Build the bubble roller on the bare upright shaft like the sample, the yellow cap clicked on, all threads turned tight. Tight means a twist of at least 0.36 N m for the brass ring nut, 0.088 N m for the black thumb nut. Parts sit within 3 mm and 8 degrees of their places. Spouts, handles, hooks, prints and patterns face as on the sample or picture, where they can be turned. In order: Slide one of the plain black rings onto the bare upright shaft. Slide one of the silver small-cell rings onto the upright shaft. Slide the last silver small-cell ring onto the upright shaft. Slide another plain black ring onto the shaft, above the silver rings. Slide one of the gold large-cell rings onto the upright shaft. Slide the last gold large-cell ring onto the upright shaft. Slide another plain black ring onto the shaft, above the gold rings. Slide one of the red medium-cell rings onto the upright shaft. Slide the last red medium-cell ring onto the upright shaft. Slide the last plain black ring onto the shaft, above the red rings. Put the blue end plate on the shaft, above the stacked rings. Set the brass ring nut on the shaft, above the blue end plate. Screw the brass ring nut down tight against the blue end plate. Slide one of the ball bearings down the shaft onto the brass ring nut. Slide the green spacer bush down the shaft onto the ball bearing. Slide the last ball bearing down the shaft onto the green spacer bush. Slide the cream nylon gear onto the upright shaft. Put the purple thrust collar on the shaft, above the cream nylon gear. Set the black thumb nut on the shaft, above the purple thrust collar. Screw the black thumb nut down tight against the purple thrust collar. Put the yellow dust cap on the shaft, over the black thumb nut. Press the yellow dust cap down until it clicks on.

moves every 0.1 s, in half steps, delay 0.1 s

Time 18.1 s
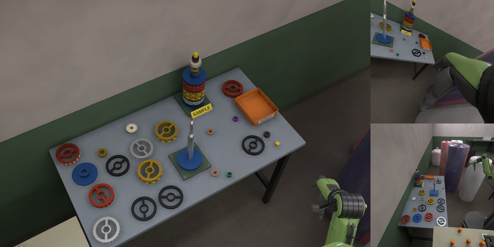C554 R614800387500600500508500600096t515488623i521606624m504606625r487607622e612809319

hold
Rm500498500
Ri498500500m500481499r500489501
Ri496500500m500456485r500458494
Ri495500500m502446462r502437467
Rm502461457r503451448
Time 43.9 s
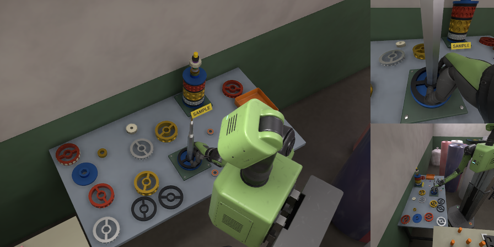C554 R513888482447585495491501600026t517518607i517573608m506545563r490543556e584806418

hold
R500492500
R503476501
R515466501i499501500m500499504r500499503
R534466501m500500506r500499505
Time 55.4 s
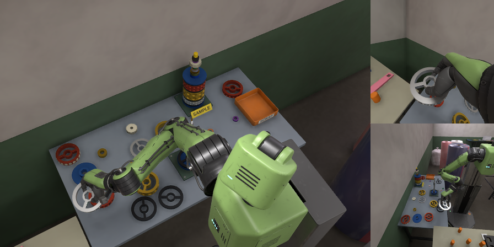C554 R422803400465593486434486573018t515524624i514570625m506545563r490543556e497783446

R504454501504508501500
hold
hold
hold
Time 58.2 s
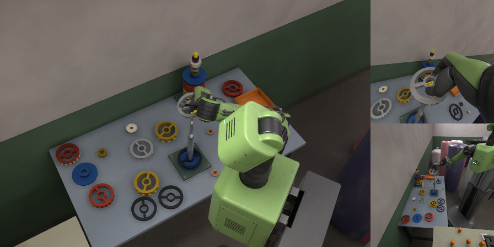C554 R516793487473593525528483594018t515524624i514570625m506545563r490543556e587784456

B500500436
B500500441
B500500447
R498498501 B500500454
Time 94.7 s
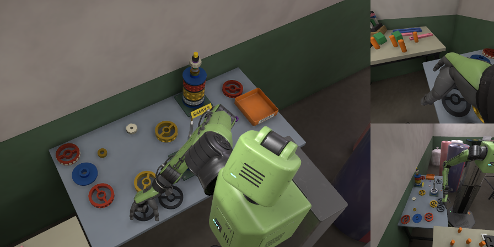C554 R465865403497584445400502509055t516499625i515594625m506544574r490540566e534772451

R525562582503512495500t500510490i501486482
R527560582503512497500t500511483i500489485
R521552569503512497500t500509486i500497492
R513542552503512497500t500504492i500497498
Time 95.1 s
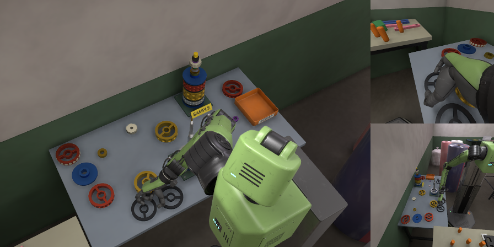C554 R470878421495585447402505517032t516514611i516577608m506544574r490540566e534775448

R505526528502508499500t500502499i500499500
R501510510t500502501i501496500m500500499r500500499
Rt500501499i500499500m500499500
Rt500503499i500498500
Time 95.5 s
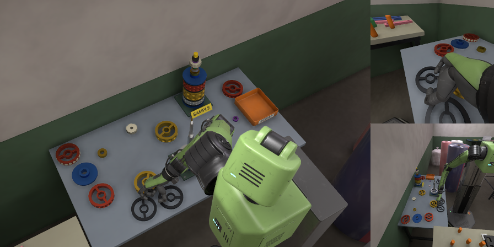C554 R471883426493585448403506522027t516517608i517575607m506544574r490540566e533779445

R497500499t501507498i501494499m500500497r500500497
R481504494503502501500t500500499i500501500m500501500r500500501
R460510488506502504500t500498500m500500501
R456522487508504506500r500500502
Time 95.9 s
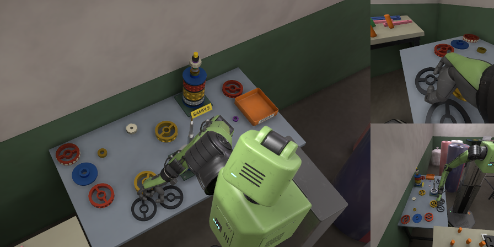C554 R468883426492586449403504523023t516520606i517573607m506544573r490540565e533779444

R463536489508506504500
R477540493505506503500
R491538497503506503500
R498532501503506501500
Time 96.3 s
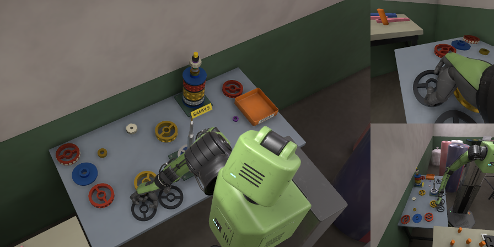C554 R461891424487588453404500527026t516518606i516575607m506543574r490540566e528787437

R500526500
R501516502500504500500
R500506500
hold
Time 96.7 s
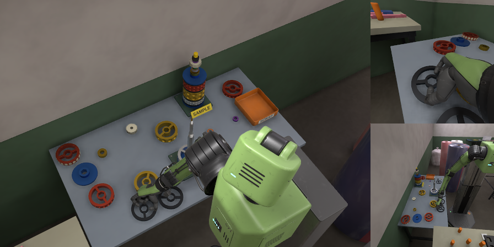C554 R461895424486588454404500530026t516518606i516575607m506543574r490540566e525791432

hold
Rt500502500i500498500
Rt501511500i501490501
Rt501512500i501488501
Ri501489500
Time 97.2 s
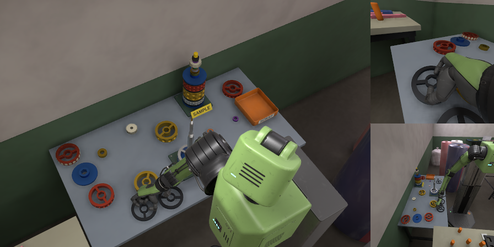C554 R461895424486588454404500530021t516522607i517572608m506543574r490540566e525791432

Rt500498499i501498498
Rt500500497i501496496m500500497r500500497
Rt500502497
R500488500500498500500t500506498i501495498m500500497r500500497
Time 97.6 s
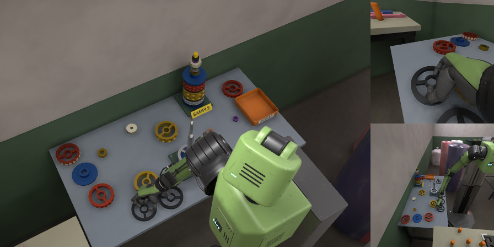C554 R461895424486588454404500530020t517521607i517569608m506543574r490540565e525791432

R500474500500494500500t500505499m500500497r500500497
R500454500500490500500m500500497r500500497
R500436500500486500500m500500497r500500497
R500426481500482500500m500500497r500500497
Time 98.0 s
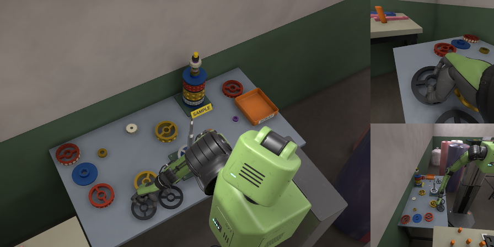C554 R461890424488588454403500526019t517522607i517570608m506543569r490540561e528787437

R500426456500482500500
R502428436497482499500m500500497r500501498
R502432430497484499500
R503434427498486501500
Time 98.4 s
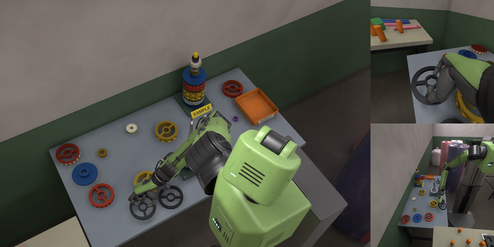C554 R462875416495588453401501513019t517522607i517569608m506543566r490541558e531776448

R504434431498486501500m500501498r500501499
R504442442498488501500
R502456457498492501500
R502476474m500501499r500501499
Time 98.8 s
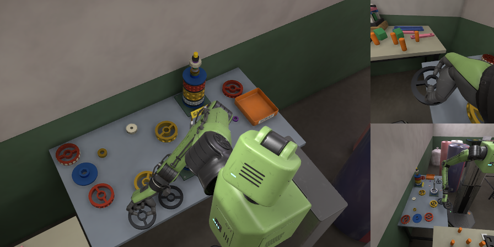C554 R462861401500588452400501502020t517522607i517569608m506544563r490542557e531769453

R501490491
hold
hold
hold
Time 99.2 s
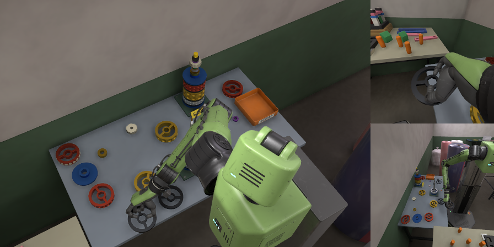C554 R463858398501587451400501501020t517522607i517569608m506545562r490543556e531768454

B500500496
B500500489
B500500479
B500500470
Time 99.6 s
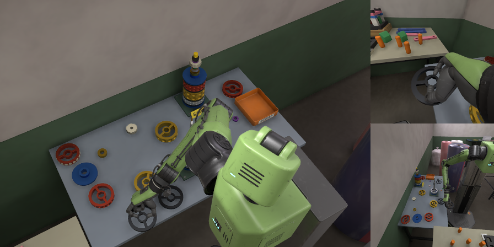C554 R463858399500587451400501502020t517522607i517569608m506545562r490543556e533768455

B500500461
B500500454
R500500500 B500500446
B500500439
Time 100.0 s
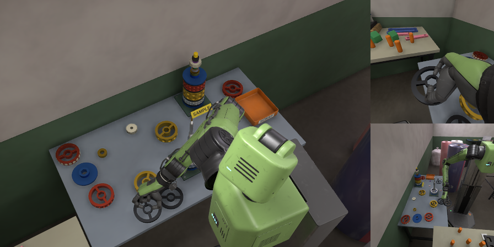C554 R469858409495587451401501513020t517522607i517569608m506545562r490543556e544768456

B500500434
B500500429
R502500499 B500500425
B500500422
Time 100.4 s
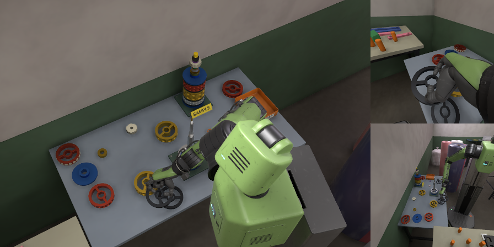C554 R481858425485587453406501533020t517522607i517569608m506545562r490543556e564768456

B500500420
B500500419
B500500420
B500500422
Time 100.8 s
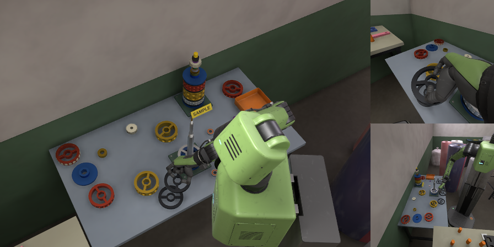C554 R500858440474587458416501555020t517522607i517569608m506545562r490543556e588768450

B500500424
B500500427
B500500431
B500500437
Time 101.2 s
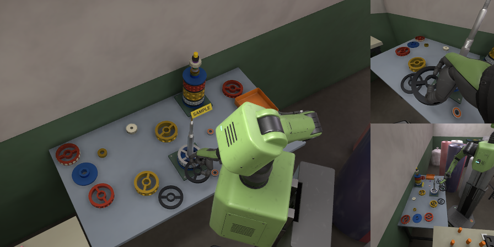C554 R521858450465587465431501573020t517522607i517569608m506545562r490543556e609768439

B500500445
B500500451
R498498501 B500500459
B500500467
